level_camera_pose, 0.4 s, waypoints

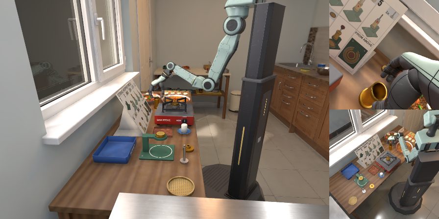R -66 453 1550, 0 100 -1, -100 0 -4, 63, tips 20 15 149, 31 98 150, 8 97 150, -13 48 79. Base. Camera 561, 0 35 94, 100 1 0
R484613638500600499400500496063t500500500i500500500m500500500r500500500 B500500500

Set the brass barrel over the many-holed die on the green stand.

R484622638500600500400500496037t500512500i500488500m500488500
